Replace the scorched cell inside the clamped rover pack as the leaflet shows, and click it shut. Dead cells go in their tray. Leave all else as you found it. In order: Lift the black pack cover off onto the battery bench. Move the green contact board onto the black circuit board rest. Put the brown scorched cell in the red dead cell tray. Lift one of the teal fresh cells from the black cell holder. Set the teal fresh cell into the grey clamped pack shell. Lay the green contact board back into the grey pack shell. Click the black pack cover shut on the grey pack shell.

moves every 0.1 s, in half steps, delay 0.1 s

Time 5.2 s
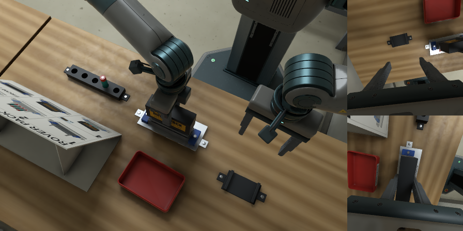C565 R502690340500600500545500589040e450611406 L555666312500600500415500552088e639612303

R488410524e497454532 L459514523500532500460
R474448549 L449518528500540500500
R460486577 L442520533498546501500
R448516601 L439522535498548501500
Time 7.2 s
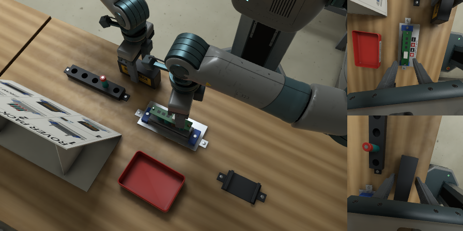C565 R477709388500600500545500589064e427624454 L508684337500600500528500596048e590624310

L462514523500532500500
L476508515501522502500
hold
R503486500
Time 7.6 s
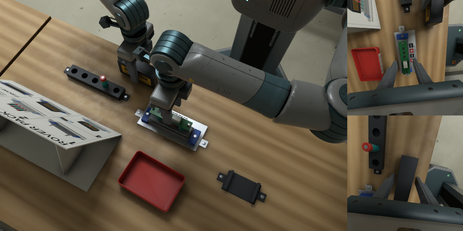C565 R477709388500600500545500589064e427624453 L502687340500600500544499590048e583627313

R503470500
R503442500 L501498502
R500412500
R489404496e507456517
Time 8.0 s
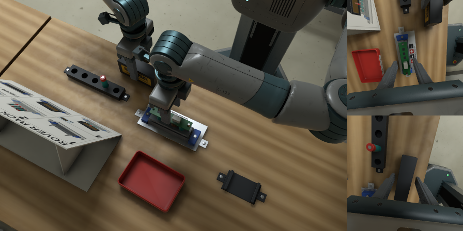C565 R477704388500600500545500589064e427622454 L502687340500600501545499589048e583627313

R474414489500500500474
R447442475
R417470462
R397490452
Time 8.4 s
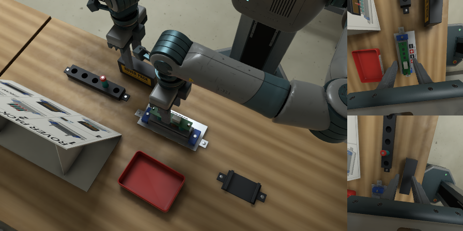C565 R472691385500600500545500589038e428616457 L502687340500600501545500589048e582627314

R386502447e498512497
R398504453
R420502462
R448500476
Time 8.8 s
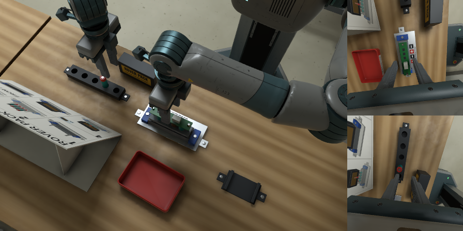C565 R455692378501600500545499589038e428618458 L502687340500600501545500589048e582627314

hold
hold
hold
hold
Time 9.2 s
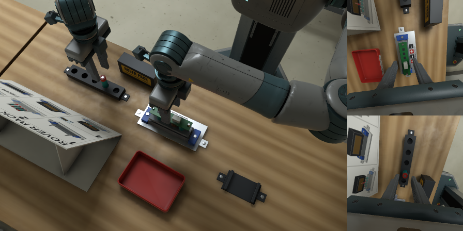C565 R450692375500600500545500589038e428619457 L502687340500600501545500589048e582627314

hold
hold
hold
R506496501 L504496502
R506494501
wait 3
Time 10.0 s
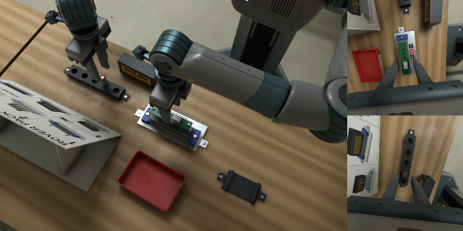C565 R450691375500600500545500589038e428619457 L502686341500600501545500589048e583627313

R503498500 L503500500
L503508500
L503518500
L503536500
L503550500e496526498
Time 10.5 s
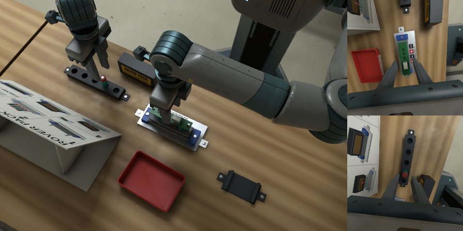C565 R450691375500600500545500589038e428619457 L502688340500600501545500589048e583628313

L503550500
L503538500
L503522500498500501500
hold
